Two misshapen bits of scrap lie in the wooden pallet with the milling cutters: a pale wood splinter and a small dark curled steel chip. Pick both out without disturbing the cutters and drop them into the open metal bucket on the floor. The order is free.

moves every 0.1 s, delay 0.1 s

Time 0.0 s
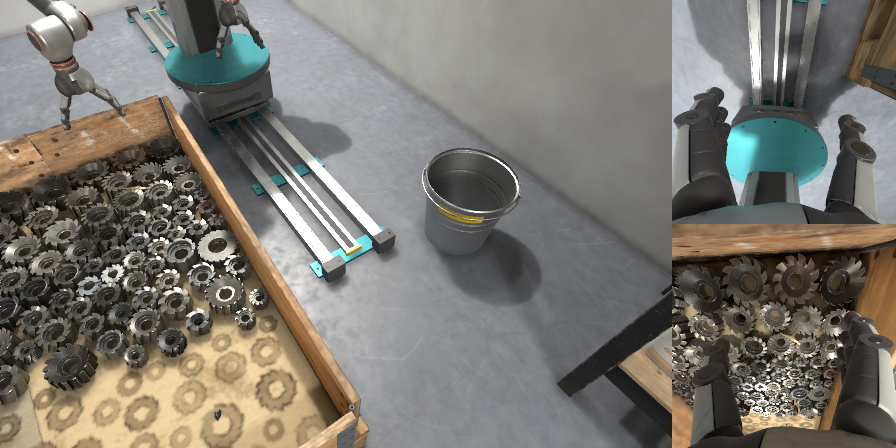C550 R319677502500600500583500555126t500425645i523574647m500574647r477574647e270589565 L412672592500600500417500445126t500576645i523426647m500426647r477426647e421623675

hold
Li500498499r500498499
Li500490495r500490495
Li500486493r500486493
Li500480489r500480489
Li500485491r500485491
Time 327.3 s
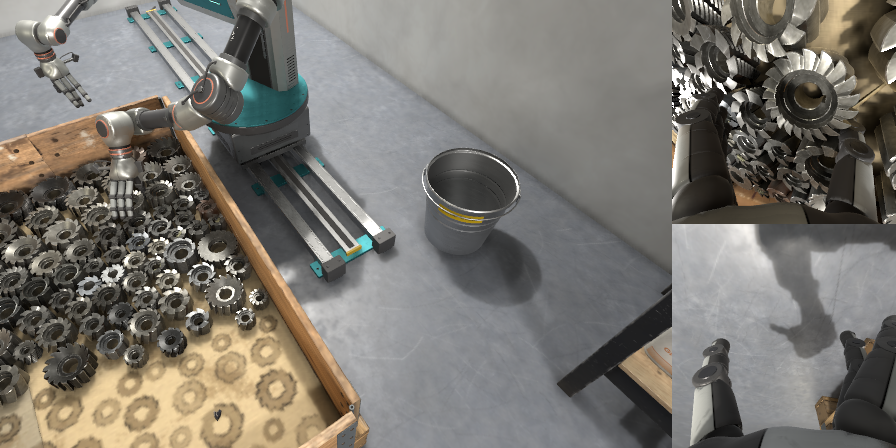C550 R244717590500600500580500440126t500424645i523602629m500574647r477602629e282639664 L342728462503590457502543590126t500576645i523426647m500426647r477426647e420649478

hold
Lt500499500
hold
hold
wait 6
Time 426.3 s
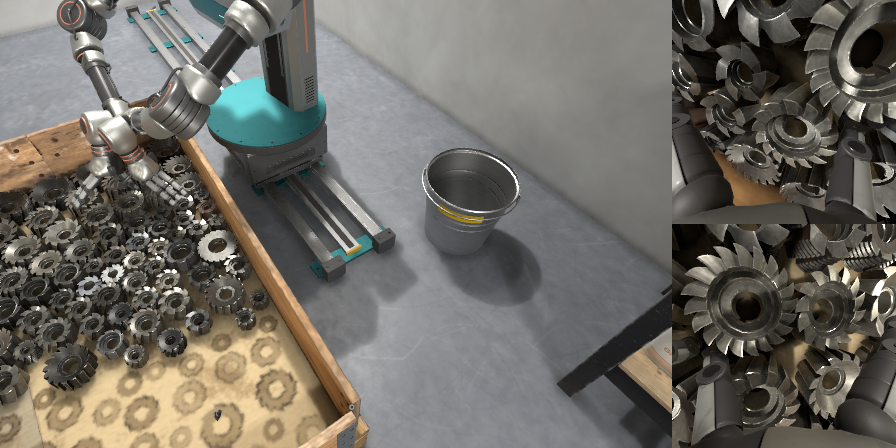C550 R322732470497590457426469440126t500424645i523603628m500603628r477603628e304639567 L358733474526596488419528551126t500576645i523397628m500397628r477397628e408635446

hold
R500500501
R501500501
hold
hold
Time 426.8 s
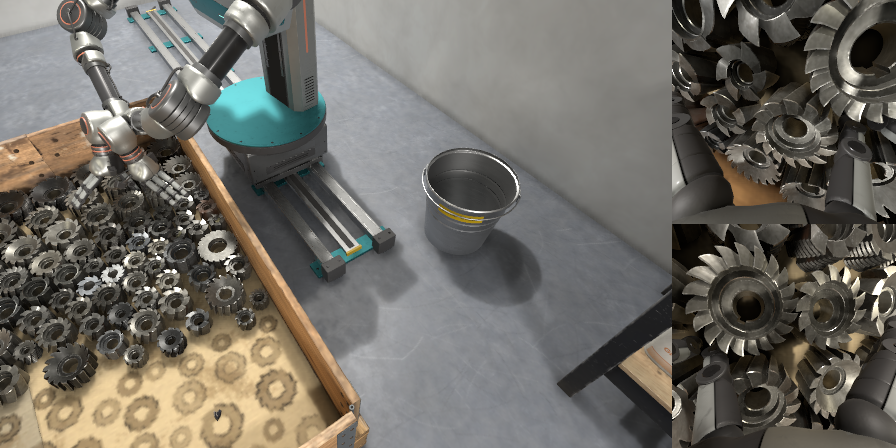C550 R322732470497590457426469440126t500424645i523603628m500603628r477603628e304639567 L358733474526596488419528551126t500576645i523397628m500397628r477397628e408635446

hold
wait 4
R501500501
hold
hold
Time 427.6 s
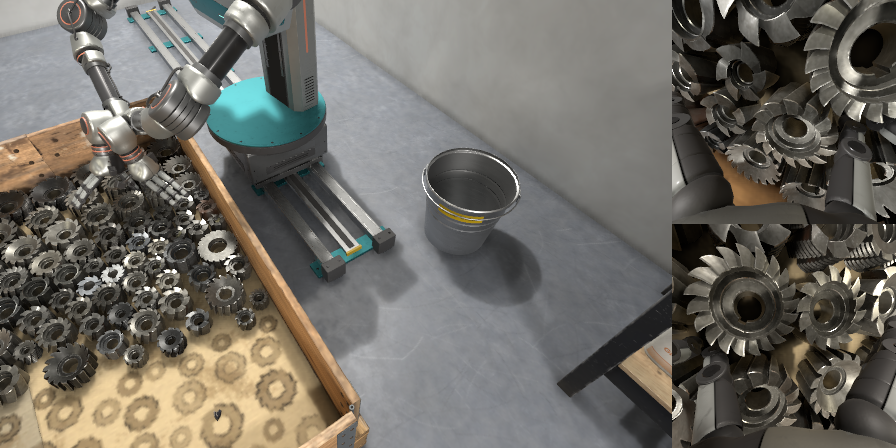C550 R322732470497590457426469440126t500425645i523603628m500603628r477603628e304639568 L358733474526596488419528551126t500576645i523397628m500397628r477397628e408635446

hold
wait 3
L500498499
R499500499 L499496499
L498496499
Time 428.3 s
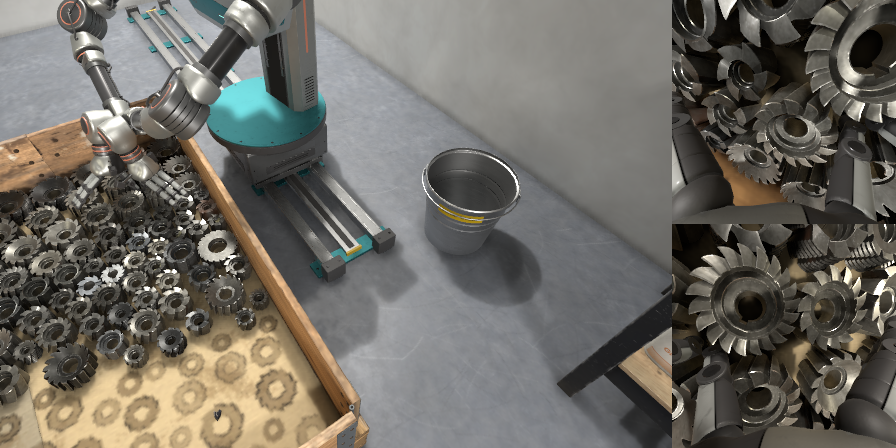C550 R322732470497590457426469440126t500425645i523603628m500603628r477603628e304639568 L358733474526596488419528551126t500576645i523397628m500397628r477397628e408635446

R499500499 L498497499
R498500499 L498497498
L497497498
hold
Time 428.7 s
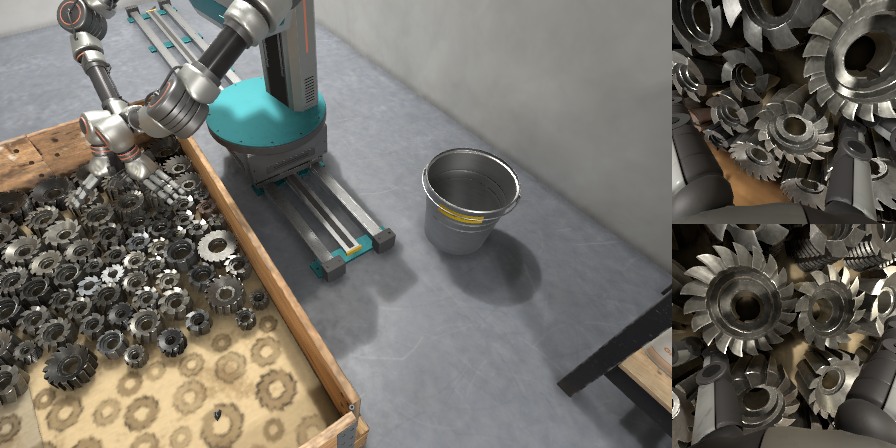C550 R321732470497590457426469440126t500425645i523603628m500603628r477603628e304639567 L356731473526596488419528551126t500576645i523397628m500397628r477397628e408634445

hold
hold
L500502500
L500504500
hold
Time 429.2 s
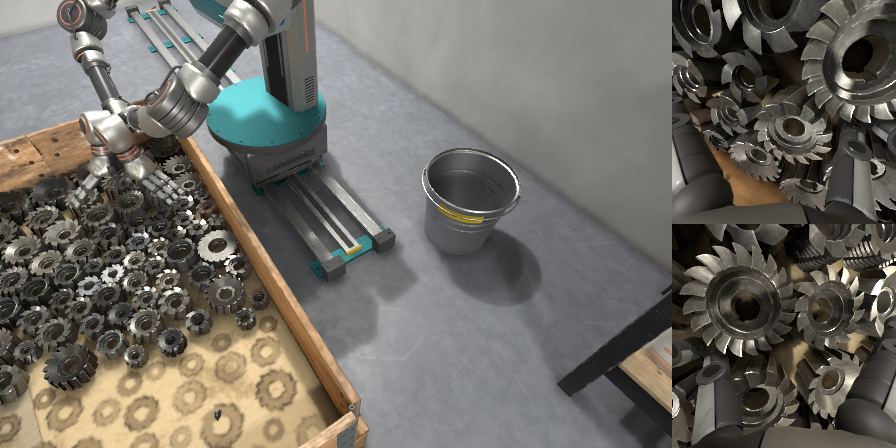C550 R322732470497590457426469440126t500425645i523603628m500603628r477603628e304639567 L356732473526596488419528551126t500576645i523397628m500397628r477397628e408634446

L500501500
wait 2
L500501500
hold
L500501500
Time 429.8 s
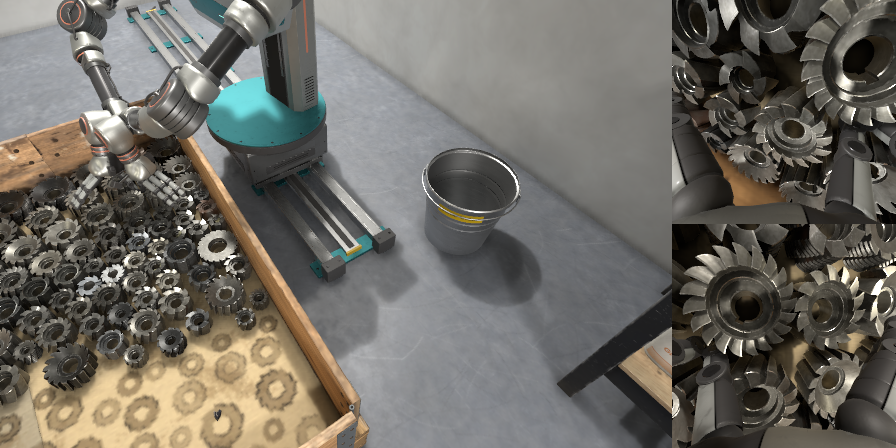C550 R322732470497590457426469440126t500425645i523603628m500603628r477603628e304639567 L356732473526596488419528551126t500576645i523397628m500397628r477397628e408634446

R500500499
hold
R500500500
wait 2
R499500501500503500500 L501500501
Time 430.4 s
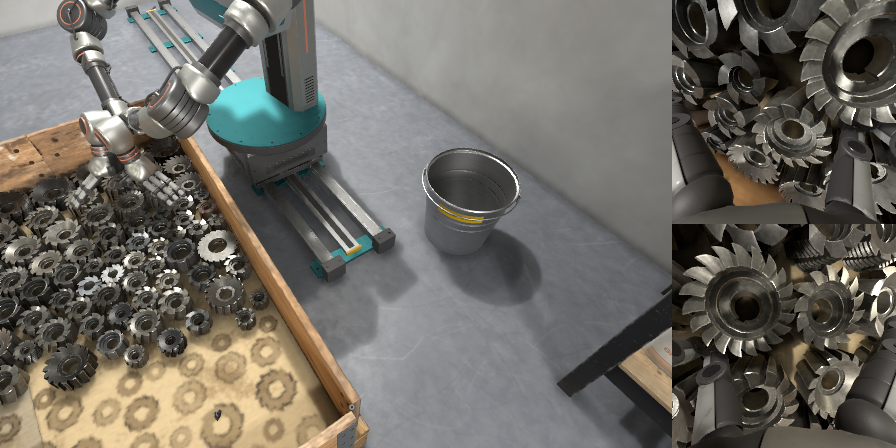C550 R321732470497590457426469440126t500425645i523603628m500603628r477603628e304639567 L356732473526596488419528551126t500576645i523397628m500397628r477397628e408634446

R499500502500505500500 L502499502499500500500
R499500502 L503499502
L504500502
L503502502
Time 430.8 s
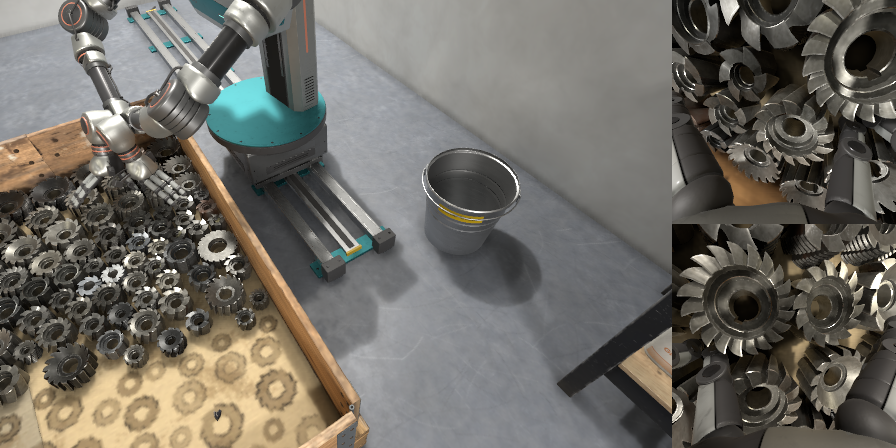C550 R321732470495590457423469444126t500425645i523603628m500603628r477603628e304640568 L357732474525596487419528551126t500576645i523397628m500397628r477397628e408634445

L501503501
L500502500
L500501500
hold
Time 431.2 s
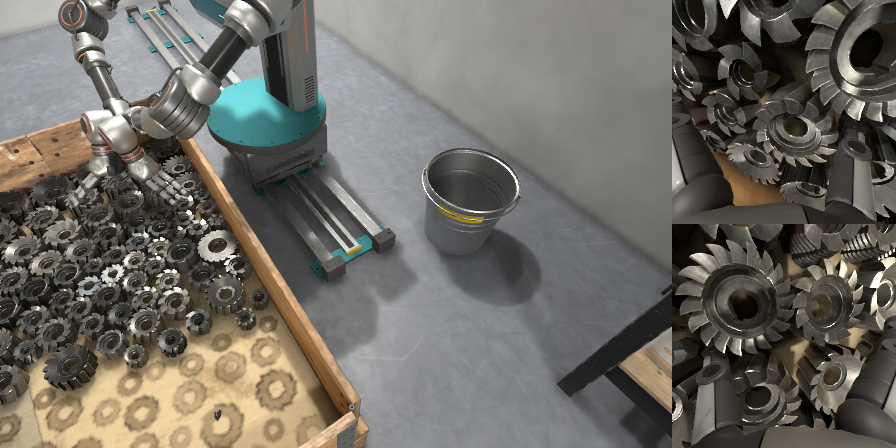C550 R321732470495590457423469444126t500425645i523603628m500603628r477603628e304640568 L358733474525596487419529551126t500576645i523397628m500397628r477397628e408635446

hold
R501500500
hold
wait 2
R501500501e499497498
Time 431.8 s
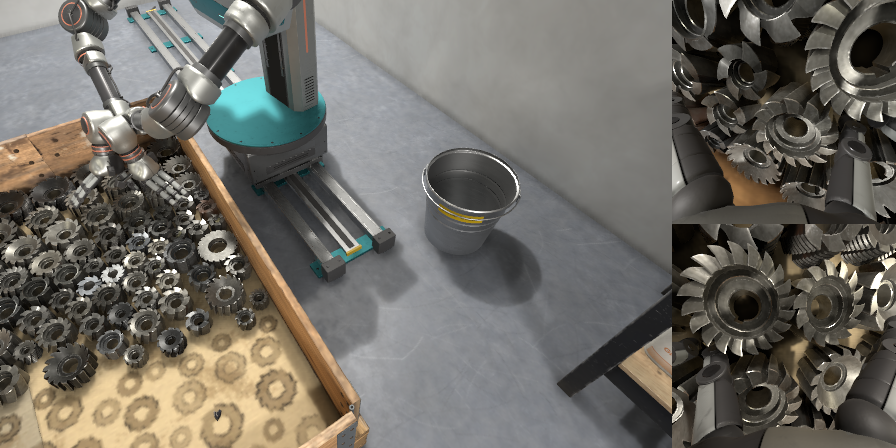C550 R321732470495590457423469444126t500425645i523603628m500603628r477603628e304640568 L358733474526596487419529551126t500576645i523397628m500397628r477397628e408635446

hold
hold
hold
hold
hold
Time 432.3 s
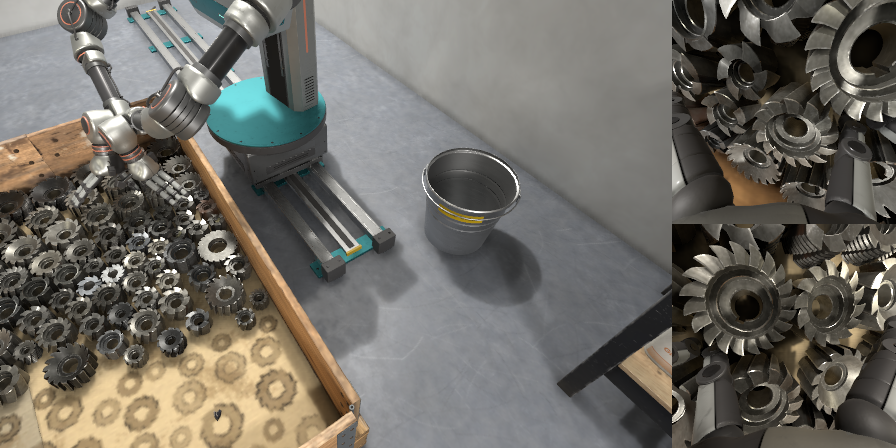C550 R322732470495590457423469444126t500425645i523603628m500603628r477603628e304639568 L358733474525596487419529551126t500576645i523397628m500397628r477397628e408635446

hold
hold
R501500501
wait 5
R501500500
hold
hold
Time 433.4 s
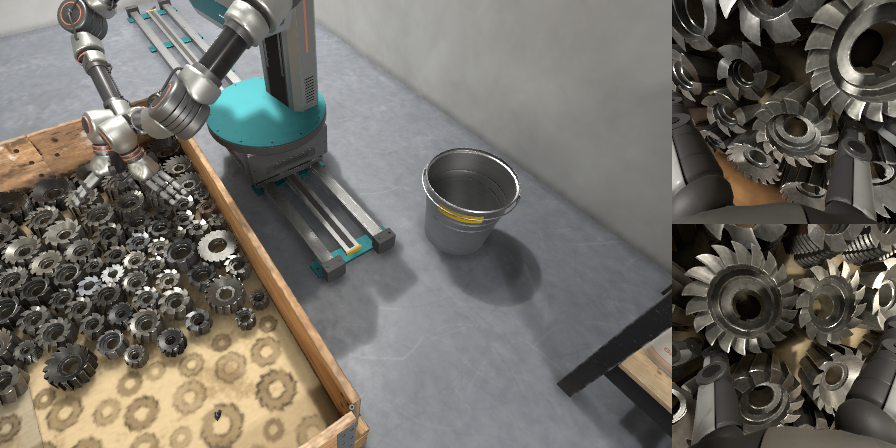C550 R322732471495590457423469444126t500425645i523603628m500603628r477603628e304639568 L358733474525596487419529551126t500576645i523397628m500397628r477397628e408635446

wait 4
R501500501
hold
hold
hold
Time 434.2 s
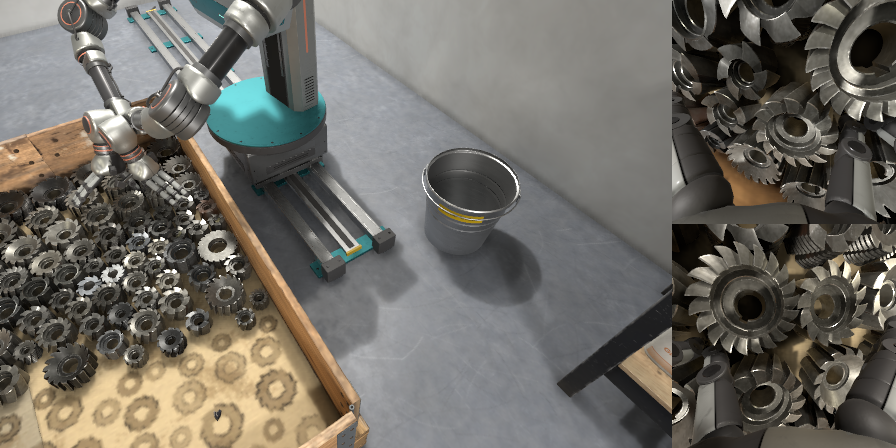C550 R322732471495590457423469444126t500425645i523603628m500603628r477603628e304639568 L358733474525596487419529551126t500576645i523397628m500397628r477397628e408635446

hold
hold
R501500501
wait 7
L499499499
hold
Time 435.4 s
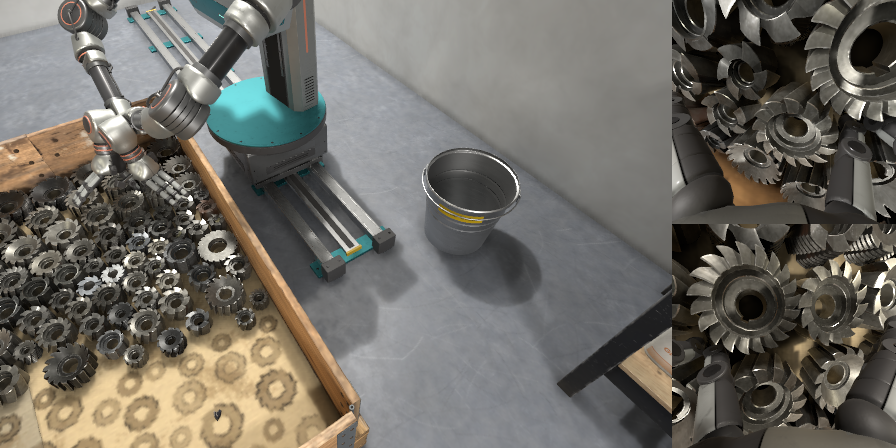C550 R322732471495590457423469444126t500426646i523603628m500603628r477603628e304639568 L358733474526596487419529551126t500576645i523397628m500397628r477397628e408635446

hold
hold
hold
hold
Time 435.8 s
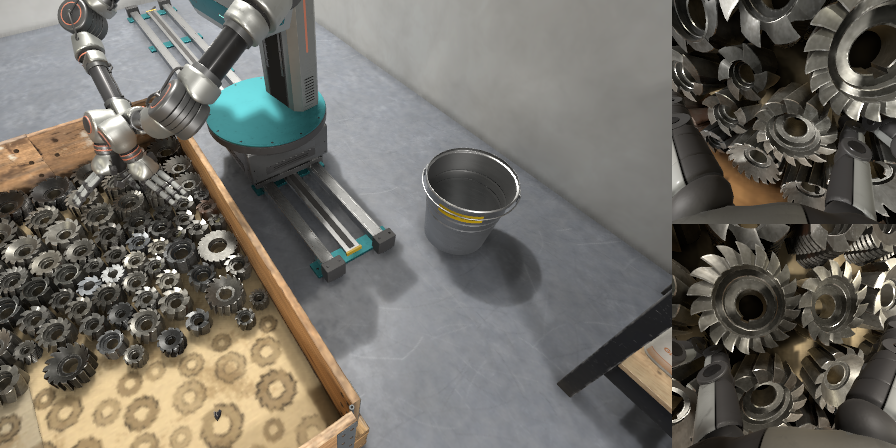C550 R322732471495590457423469444126t500426646i523603628m500603628r477603628e304639568 L357733474526596487419529551126t500576645i523397628m500397628r477397628e408635446

hold
hold
R499499499 L500499500
R499497499 L501498500
R499494499 L501496500
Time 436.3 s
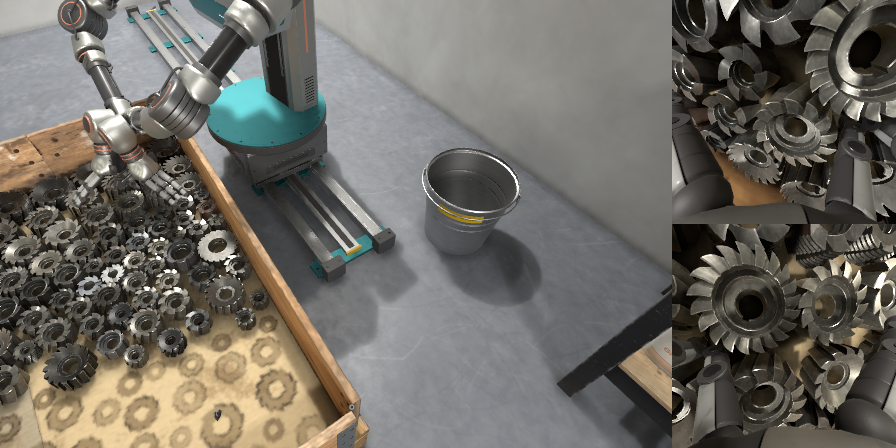C550 R322732471495590457423469444126t500426645i523603628m500603628r477603628e304639568 L357732474526596487419529551126t500576645i523397628m500397628r477397628e408635446

R498492500 L500495500
R498490500 L500492500
R499488500 L500488499
R499485501 L499484500
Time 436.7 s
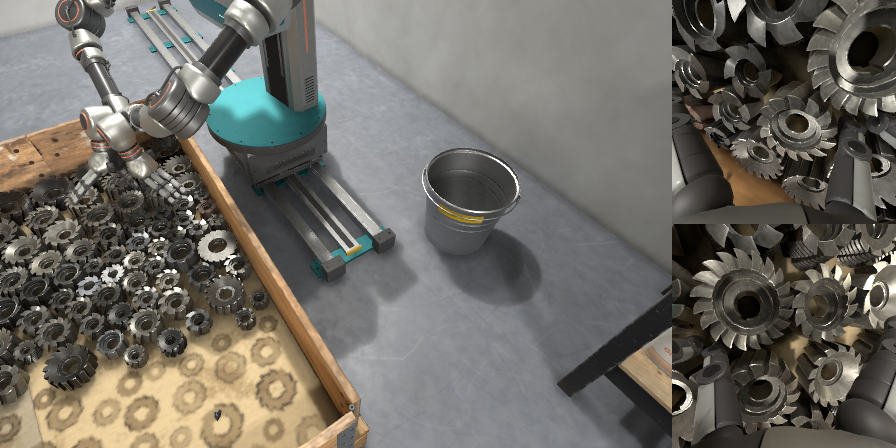C550 R322728471495590457423469444126t500425645i523603628m500603628r477603628e302637569 L358729474525596487419529551126t500576645i523397628m500397628r477397628e409632444

R498483501500501500500 L498481500
R498484502500503500500 L499478500
R498485504500506500500e494493504 L501477499500499500500
R497487505499508499500 L506481497501494500500
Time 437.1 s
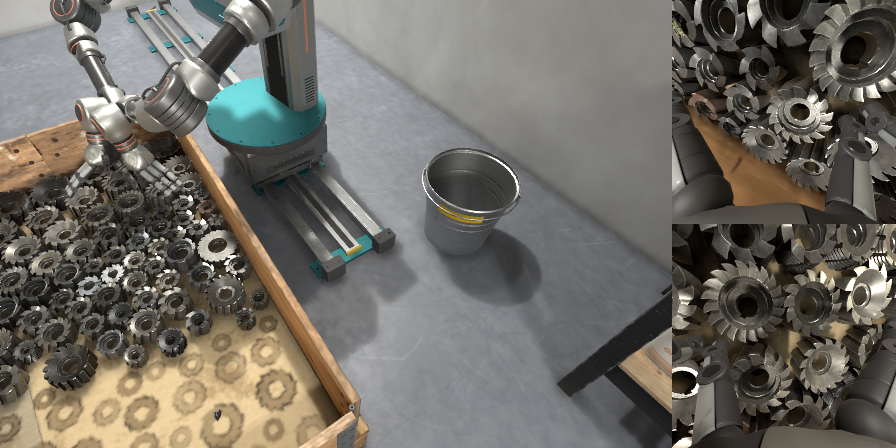C550 R321722472494590457422469445126t500425645i523603628m500603628r477603628e300634570 L357722474525596487419528551126t500576645i523397628m500397628r477397628e409629442

R497491505499509499500 L511487494501488499500
R497495505499508499500 L515491490501485499500
R496498505499507499500 L516494488501485499500
R496499503 L517496487502486499500
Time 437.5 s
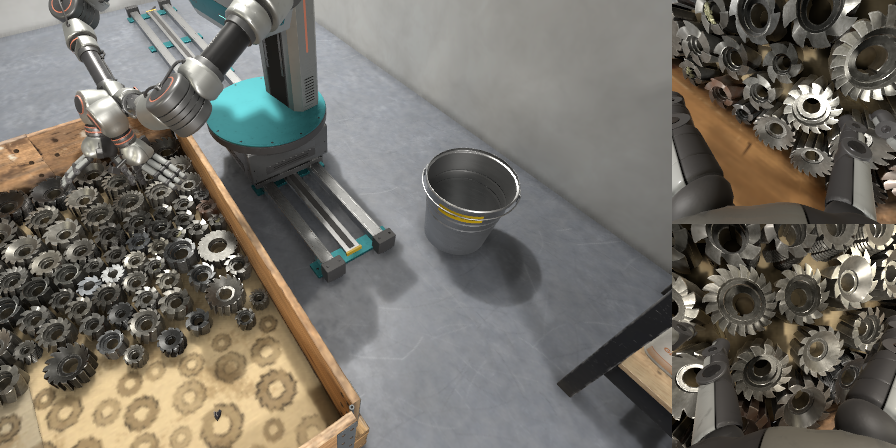C550 R320717474490590457416469456126t500425645i523603628m500603628r477603628e298634573 L362715471527596492412528538126t500576645i523397628m500397628r477397628e414626436

R496500501500501500500 L517497488502487499500
L510498492
L503499497500498500500
hold
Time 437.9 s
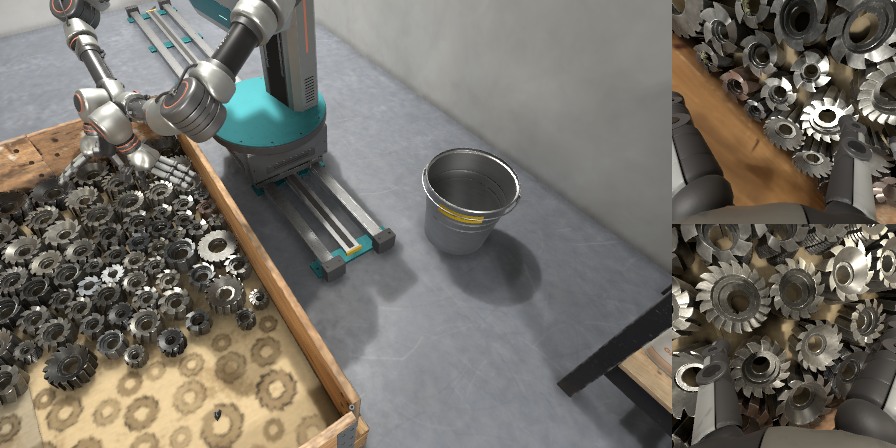C550 R318717475489590457414470459126t500425645i523603628m500603628r477603628e298634575 L368714467529596499407528523126t500576645i523397628m500397628r477397628e422625431

hold
R500493501500501500500 L501488498
R499486502501503500500 L502476496e503483492
R498482502502503500500 L504469493
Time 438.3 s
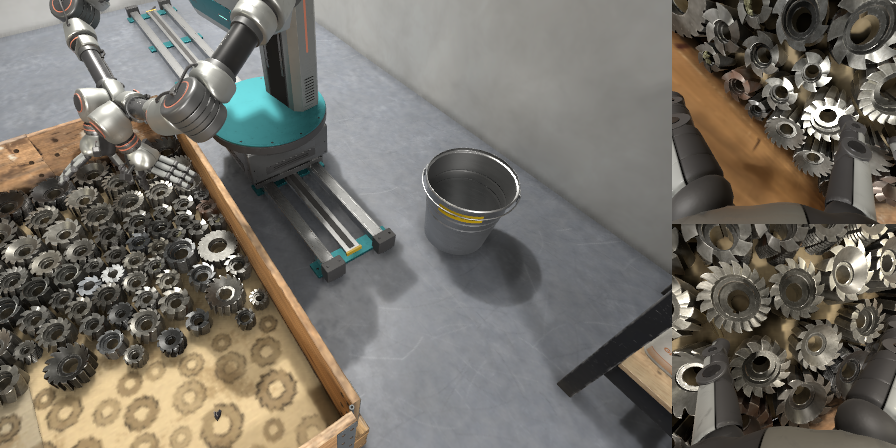C550 R318715475488590457413470460126t500425645i523603628m500603628r477603628e297633575 L368710466528596499407528522126t500576645i523397628m500397628r477397628e423621429

R498480502502503500500e494486497 L505467491500499499500
R498478502502504500500 L507465489
R497477502503504501500 L510464487500499500500
R497476503503504501500 L513464483500498500500
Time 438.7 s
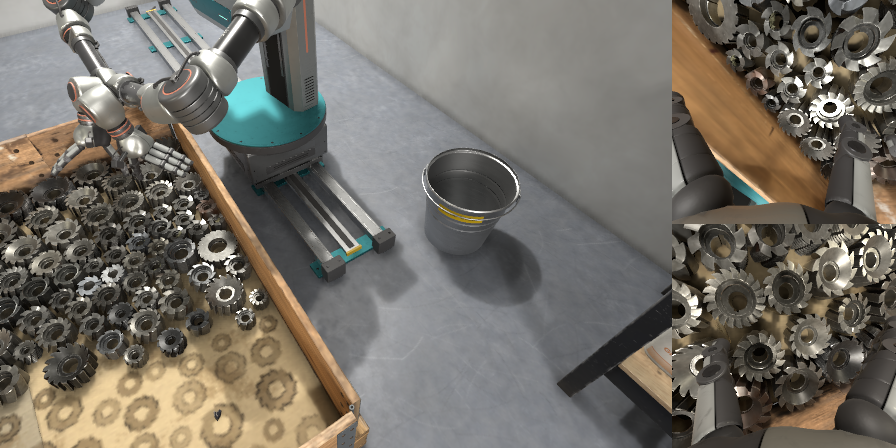C550 R317706476486591461411471464126t500425645i523603628m500603628r477603628e295627574 L371695462528596499406528521126t500576645i523397628m500397628r477397628e429612424

R498475503503504500500 L515465480500497500500
R497475504503504500500e494482498 L518467477500497499500
R496473503503505500500e494481497 L521470474499497499500
R496473504503505500500e495483498 L523474472499497500500
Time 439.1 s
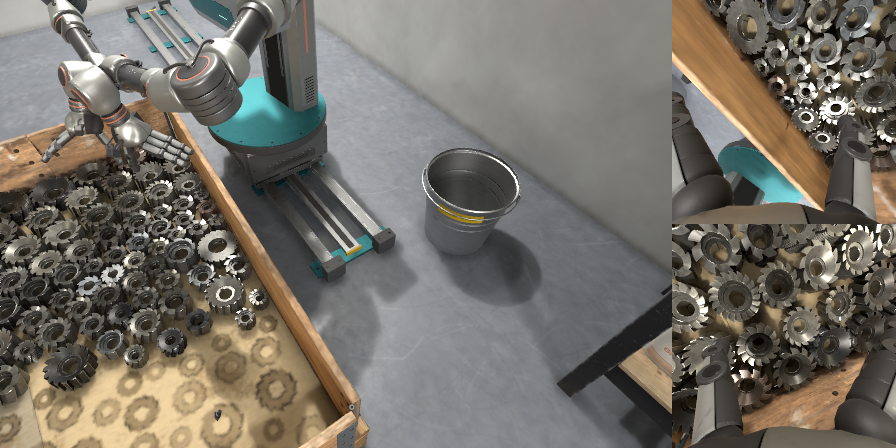C550 R316695478483592465409471469126t500425645i523603628m500603628r477603628e292620574 L378680452528596499405528517126t500576645i523397628m500397628r477397628e441603419

R496474505503505500500e495484500 L525477470499496500500
R496475505503504500500e496484499 L526481470499495499500
R496476504503504500500e496484499 L526485470499495499500
R496477504503504500500 L525489471499495500500
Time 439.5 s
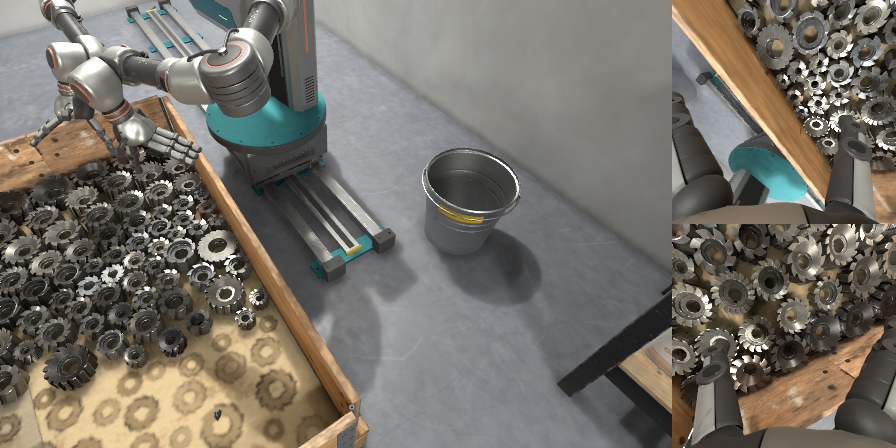C550 R314685480481593470408472474126t500425645i523603628m500603628r477603628e290615574 L388671441528596500405528511126t500576645i523397628m500397628r477397628e453599416

R496476505503504499500 L525491472499495500500
R496478505503504499500 L524493473499495500500
R496480504502504500500 L522495475499495500500e526492501
R496483503502503500500 L520497478498495499500e520495502
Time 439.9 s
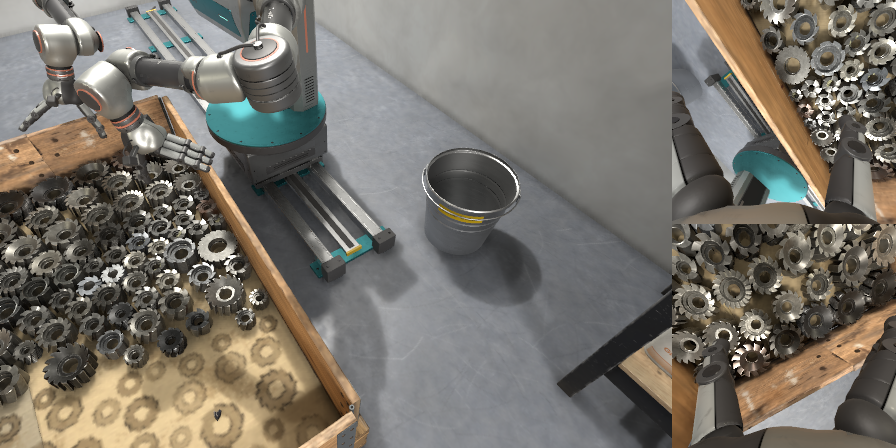C550 R312674482480595475406474478126t500425645i523603628m500603628r477603628e289609574 L399667428527596501404527504126t500576645i523397628m500397628r477397628e467596416

R496486504502503500500 L516498482498496499500e517498501
R498492502 L510500490499498500500
L503500497
hold
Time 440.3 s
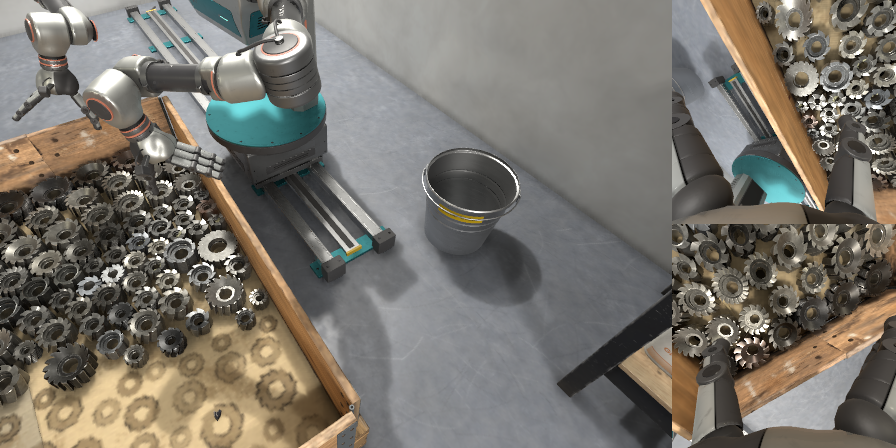C550 R311668483479595477405475482126t500425645i523603628m500603628r477603628e288605574 L406666421527596501404527498126t500576645i523397628m500397628r477397628e475595417

hold
hold
hold
hold
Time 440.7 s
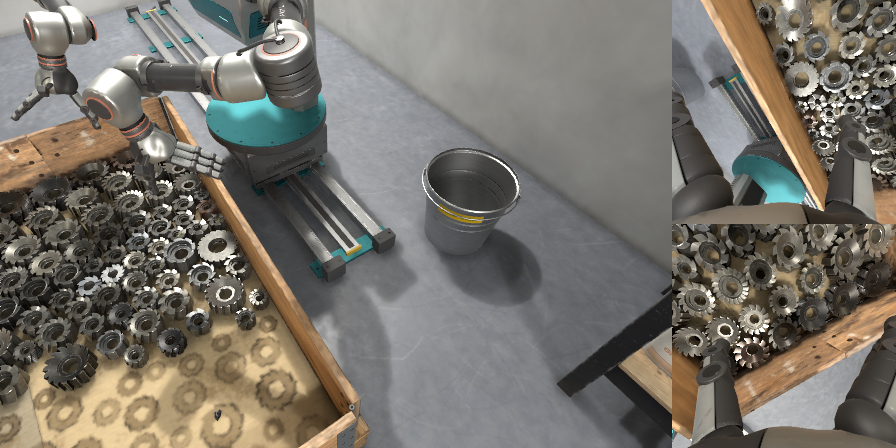C550 R311668483479595478405475482126t500425645i523603628m500603628r477603628e288605574 L406666421528596500404528498126t500576645i523397628m500397628r477397628e475595417

R500500497499499500500
R501499492496497499500
R503497487492495499500e499500504
R504495482489492499500
R505492477487490499500
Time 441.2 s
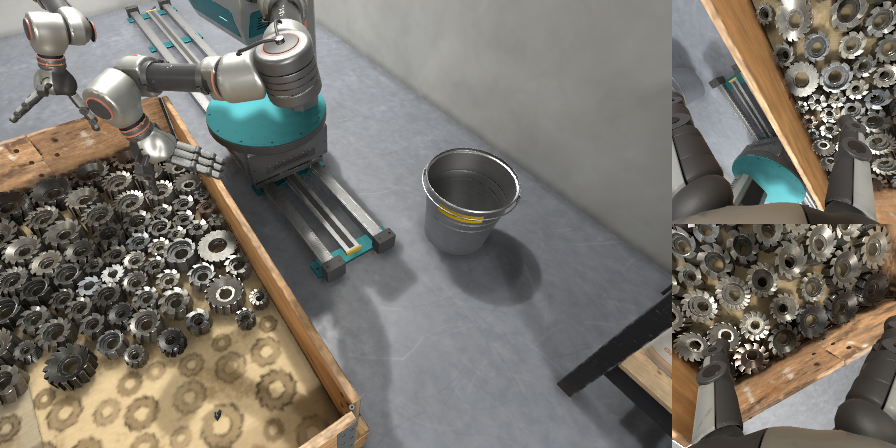C550 R312668480481594471406474479126t500425645i523603628m500603628r477603628e288606575 L406666421528596500404528498126t500576645i523397628m500397628r477397628e475594417

R506490473484488499500
R509485471480485500500
R511479470478483502500e498509511
R514475470476480503500e499511510
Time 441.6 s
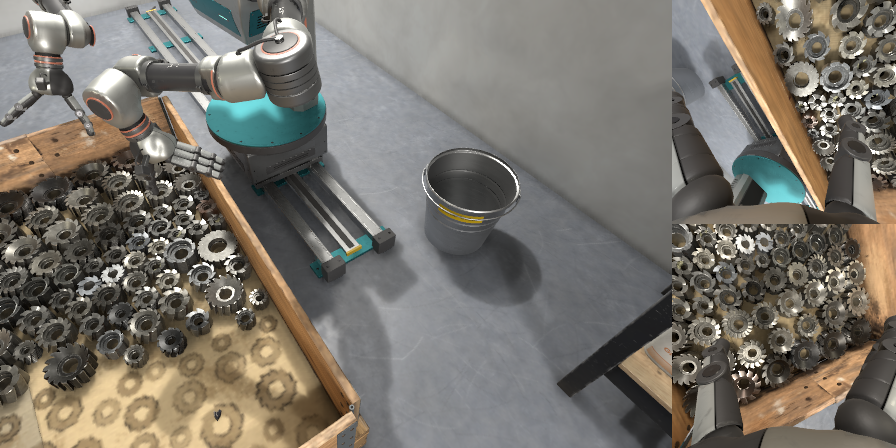C550 R315662466491582443412467467126t500425645i523603628m500603628r477603628e288610578 L406666421528596500404528498126t500576645i523397628m500397628r477397628e475594417

R516469473473478506500e499513513
R517465478471476510500e499514515
R516462484470473515500
R512462491469471523500
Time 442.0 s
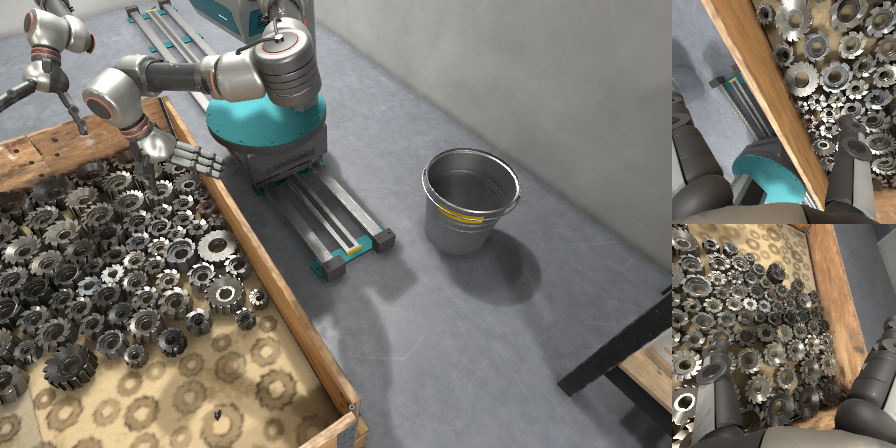C550 R323647454507553416431441457126t500425645i523603628m500603628r477603628e287615584 L406666421527596500404527498126t500576645i523397628m500397628r477397628e475594417

R511467500468470532500
R513476510469469539500
R518486518470467543500
R527495523471465544500
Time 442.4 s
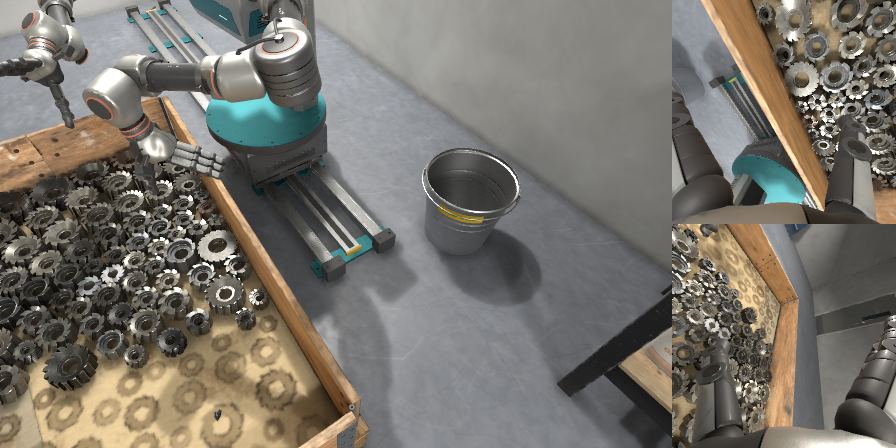C550 R329633455531522407491404474126t500425645i523603628m500603628r477603628e287619591 L406666421528596500404528498126t500576645i523397628m500397628r477397628e475594417

R537502525473463544500e501505502
R544506525475460543500e503505491
R546512525478458541500e504501482
R540519527481458538500e504497477
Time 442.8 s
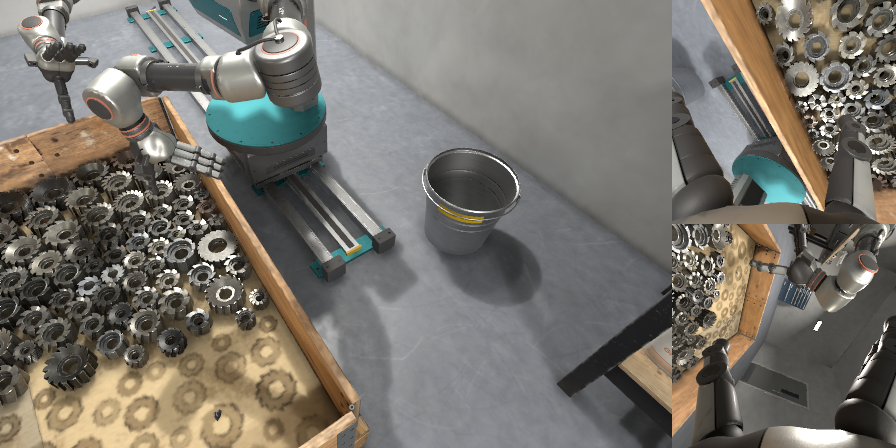C550 R344633465562519424549415519126t500425645i523603628m500603628r477603628e287621591 L406666421528596500404528498126t500576645i523397628m500397628r477397628e475594417

R529527528484459537500e505496475
R516534529488460535500e505495475
R504537529492462533500e506495475
R492537527495464531500e506494476
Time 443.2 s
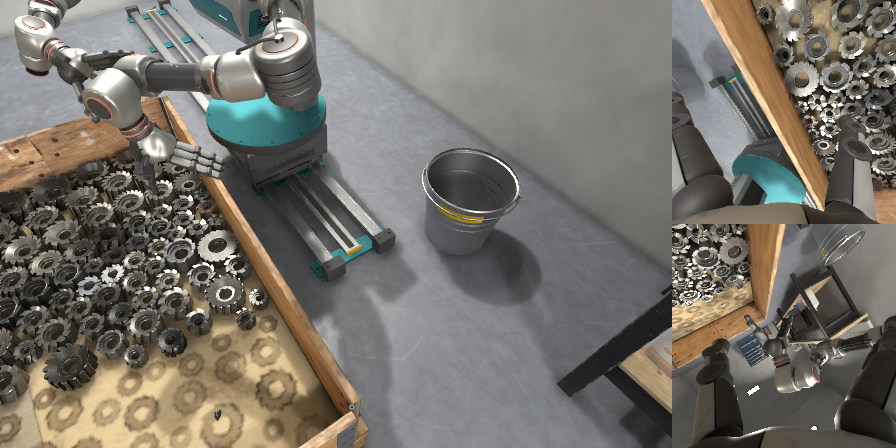C550 R357648480580549466555464575126t500425645i523603628m500603628r477603628e290620579 L406666421528596500404528498126t500576645i523397628m500397628r477397628e475594417

R482534524499467529500e506492477
R476529522502470527500e506492478
R473524520504473524500e506494481
R471518518505477521500e506495483
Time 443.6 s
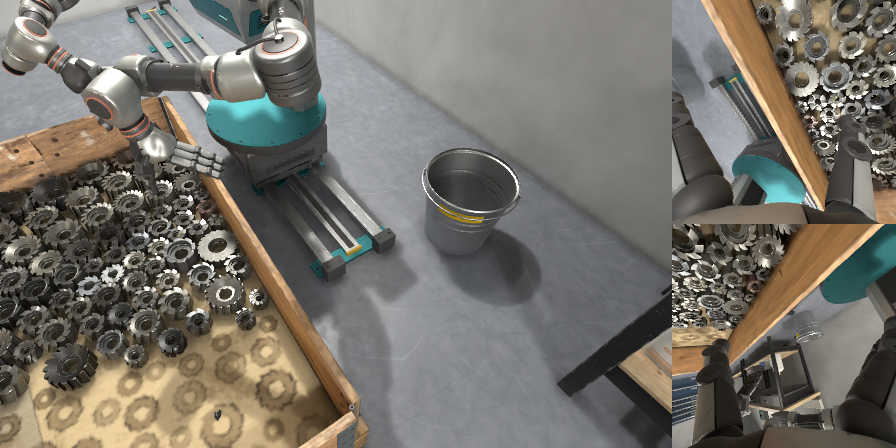C550 R349662491561579500524482595126t500425645i523603628m500603628r477603628e292618571 L406666421528596500404528498126t500576645i523397628m500397628r477397628e475594417

R472512515506481518500e505494485
R475508512507484515500e505494486
R478504510507487512500e505496487
R482502508506491510500e504497490
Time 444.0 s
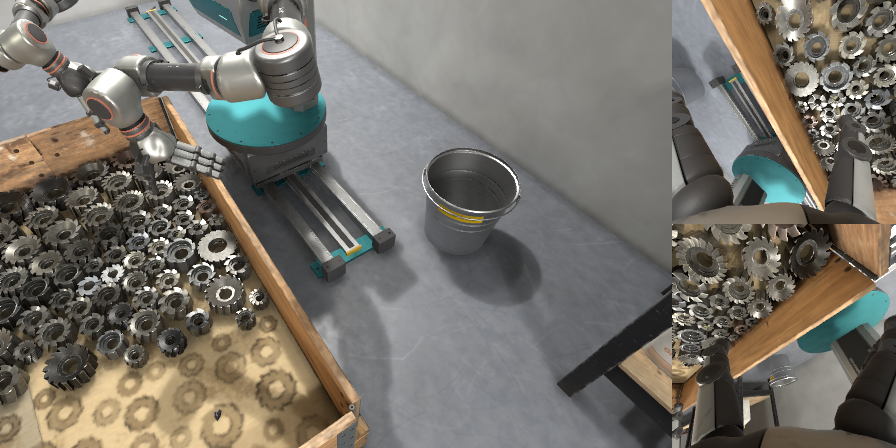C550 R336668498538590521502477597126t500425645i523603628m500603628r477603628e294616566 L406666421528596500404528498126t500576645i523397628m500397628r477397628e475594417

R488501505504493507500e503498493
R492500503503496504500e502498495
hold
hold
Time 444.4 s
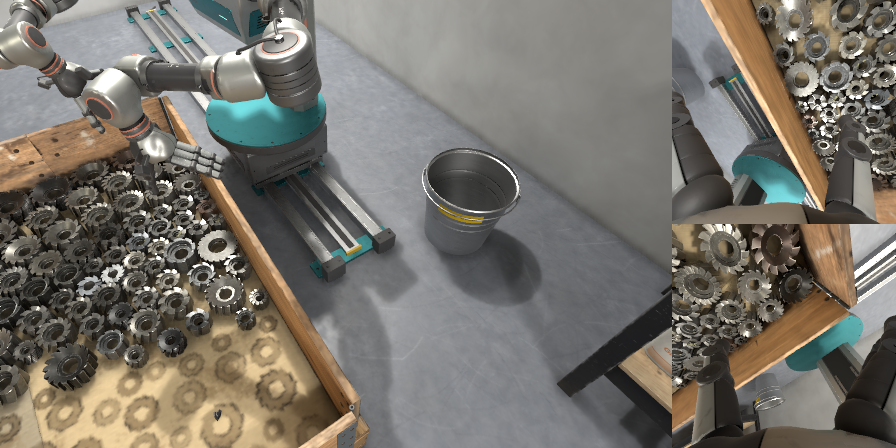C550 R331668501528591529496471596126t500425645i523603628m500603628r477603628e295615564 L406666421528596500404528498126t500576645i523397628m500397628r477397628e475594417

R504510499500502502500 L493502507500502500500
R507520498500505503500 L485503515501504500500
R509527498499507502500 L482504518501505500500
R510530498499508502500 L481504519501505500500
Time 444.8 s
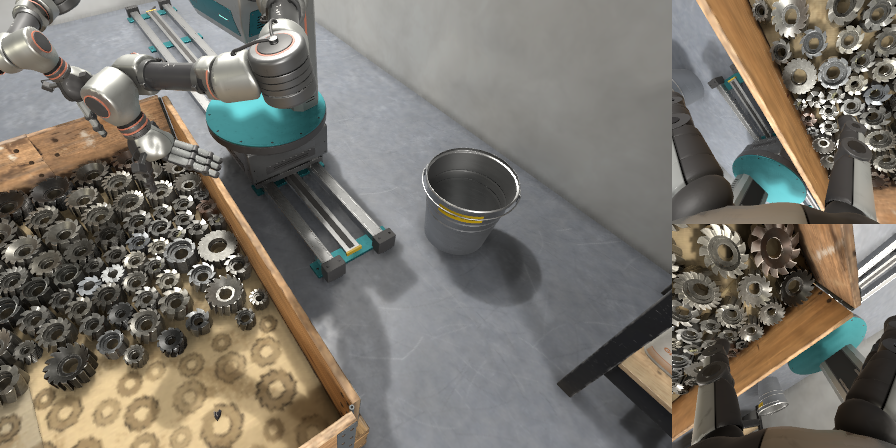C550 R333674500527592528502471596126t500425645i523603628m500603628r477603628e296619564 L402667425528596500404528502126t500576645i523397628m500397628r477397628e469595416

R510533498500509502500 L480506520501506500500
R510535498500510502500 L479508522501507500500
R510536498500510502500 L477510523500507500500
R509536498500510502500 L476512524500507500500
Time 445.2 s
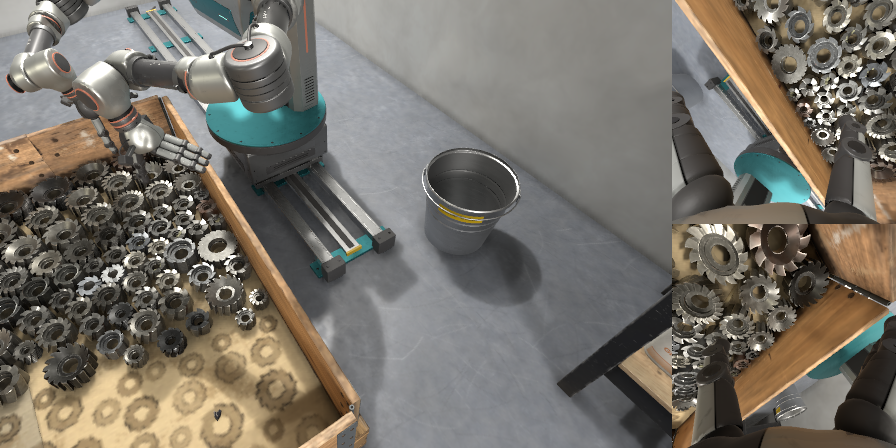C550 R337687499528593524514471595126t500425645i523603628m500603628r477603628e298625564 L394669433528596499404528510126t500576645i523397628m500397628r477397628e461597416

R508536498500510502500 L476515525501507500500
R508535498500510502500 L477517524501508500500
R508534498500509502500 L478520523501508500500
R506531498499508502500 L479523522501507500500
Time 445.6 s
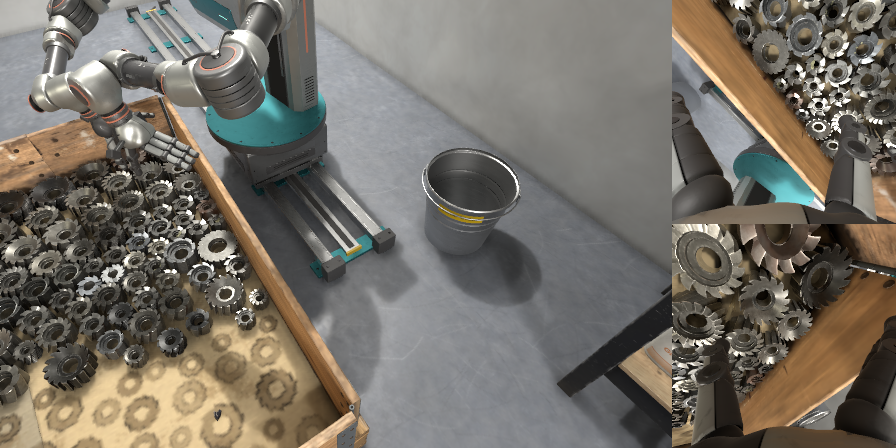C550 R342705498529594520531471591126t500425645i523603628m500603628r477603628e303635564 L382677445528596496407528523126t500576645i523397628m500397628r477397628e443603418

R504527499499506501500 L481526521501507500500e471513509
R502525500 L482529521501505500500
R502525500 L485531520500503500500
R502527501 L488532519
